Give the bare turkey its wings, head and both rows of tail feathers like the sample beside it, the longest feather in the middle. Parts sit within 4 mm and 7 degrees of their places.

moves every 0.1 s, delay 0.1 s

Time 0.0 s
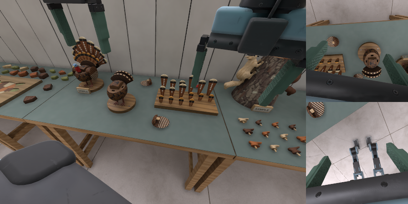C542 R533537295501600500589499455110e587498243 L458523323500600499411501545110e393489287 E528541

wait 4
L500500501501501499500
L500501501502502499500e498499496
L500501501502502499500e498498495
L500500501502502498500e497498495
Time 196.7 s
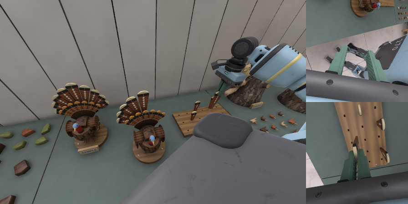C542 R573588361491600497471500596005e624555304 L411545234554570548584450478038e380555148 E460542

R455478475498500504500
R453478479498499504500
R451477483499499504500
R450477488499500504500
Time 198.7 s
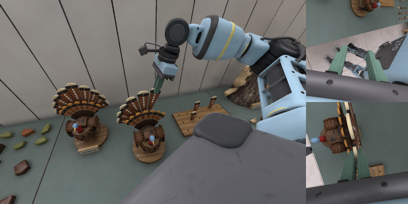C542 R499573345473596492471500596005e589535336 L411545234554569548584450478038e380555148 E460542

R500502500
R499505500
R498507500
R498507499
hold
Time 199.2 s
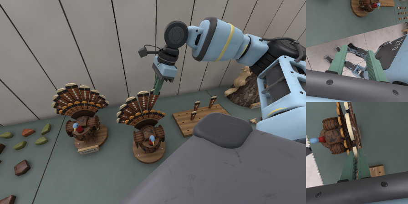C542 R499575345473596492471500596005e589536336 L411545234554569548584450478038e380555148 E460542

R500501500
hold
hold
R499505500
R497510499
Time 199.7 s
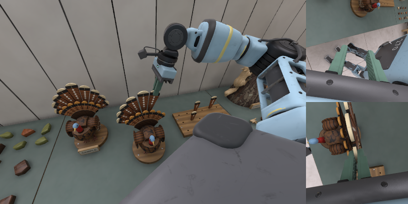C542 R499576345473596492471500596005e589536336 L411545234554569548584450478038e380555148 E460542

R497510499
R498506500500500500512
R499503500
hold
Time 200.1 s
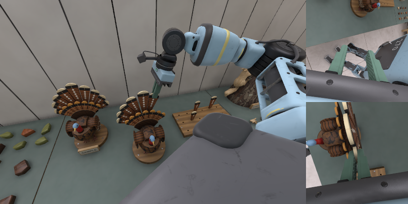C542 R498580344473596492471500596014e588537337 L411545234554569548584450478038e380555148 E460542

hold
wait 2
R502494500
R504488501
R508486503
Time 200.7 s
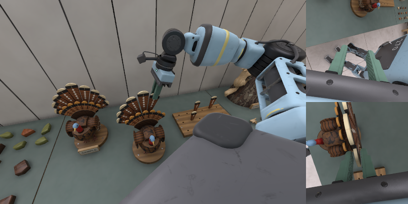C542 R498578344473596491471500596017e589536336 L411545234554569548584450478038e380555148 E460542

R513487505500500499506
R525494511501500498500
R536503517501500497503
R544512521501500496500
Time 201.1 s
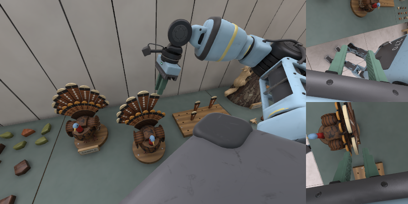C542 R506574348475597492471500596026e595538333 L411545234554569548584450478038e380555148 E460542

R547516523501500496500
R549519523501500496500
R548520523501500496500
R549521523502500495500
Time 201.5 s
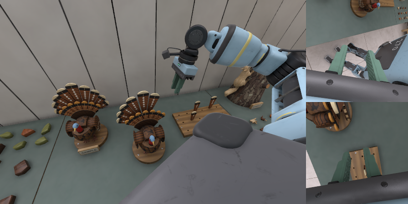C542 R524580357480598493471500596026e603542328 L411545234554569548584450478038e380555148 E460542

R548521523502500495500
R548520523501500495500
R548520523501500496500
R548520523501500496500
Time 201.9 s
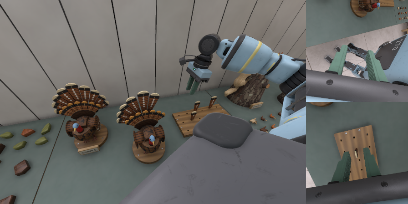C542 R544589367486599495471501596026e611546321 L411545234554569548584450478038e380555148 E460542

R548520523502500495500
R548520523502500495500e507506492
R547521523502501496500e505507494 Le499503503
R547521523501501496500
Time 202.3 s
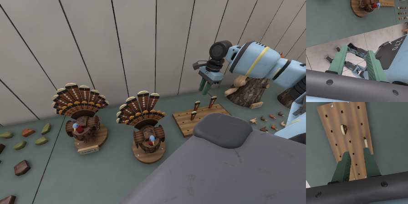C542 R565598377492600497471501596026e616548317 L411544234554569548584450478038e380555148 E460542

R546520523502500496500
R541523519501500496500
R533522516501500497500
R522522511501500497500
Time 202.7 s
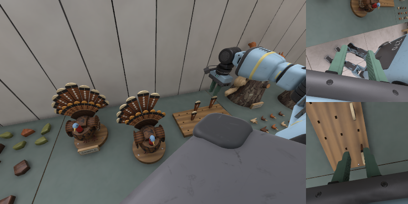C542 R587608388498600499471500596026e615549317 L411544234554569548584450478038e380555148 E460542

R513522507
R505519503
R502516501
R500510500
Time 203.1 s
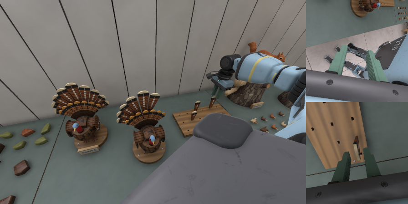C542 R592617391500600499471501596026e614549318 L411544234554569548584450478038e380555148 E460542

R499504500
hold
hold
hold
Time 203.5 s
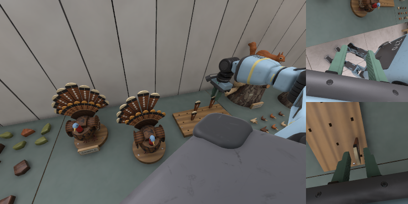C542 R592619391500600500471500596026e614549318 L411544234554569548584450478038e380555148 E460542

R500500500500500500474
hold
hold
hold
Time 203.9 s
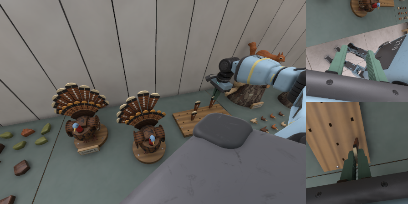C542 R592619391500600500471500596005e614549318 L411544234554569548584450478038e380555148 E460542

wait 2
R500497500
R501491500
R499482499
R496473497500500501500
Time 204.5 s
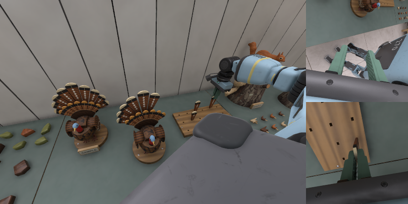C542 R592617391500600500471500596005e614549318 L411544234554569548584450478038e380555148 E460542

R489468491499500502500
R480468483499500504500
R474473479498500506500e508505490 Le501500500
R475480478498500506500
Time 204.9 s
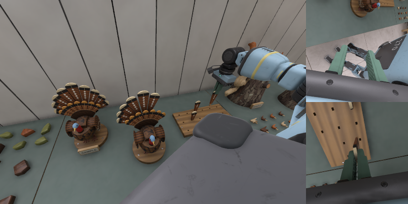C542 R586603386496600499471500596005e618549314 L411544234554569548584450478038e380555148 E460542

R476486481498500505500
R482493484498500504500
R483492487498500504500
R482492486498500504500
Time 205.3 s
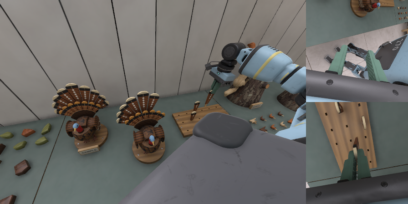C542 R576598378489599497471500596005e619552312 L410545234554569548584450478038e380556149 E460542

R476490482499500505500
R467487477498500507500
R460484473497500509500
R455482473497499509500
